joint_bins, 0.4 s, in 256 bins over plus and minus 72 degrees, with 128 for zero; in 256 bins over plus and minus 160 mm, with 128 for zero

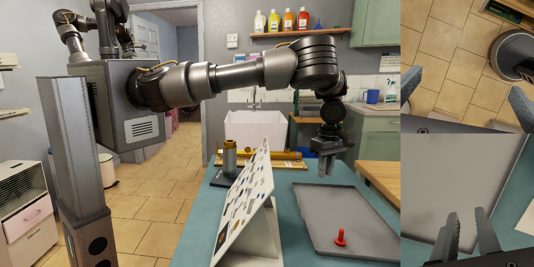R joints 113 64 -130 85 -72 12 42, 479 -571 140, 0 0 -100, -92 38 0, 21. L joints 4 136 15 115 -65 50 90, 378 434 461, 14 -14 -98, -72 -70 0, 110. Torso joints 807. Base. Camera -309 -820 490, 66 71 -27, 73 -69 -3

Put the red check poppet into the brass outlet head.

133 150 126 133 124 119 112 48 128 128 128 128 128 128 128 255 128 128 128 128
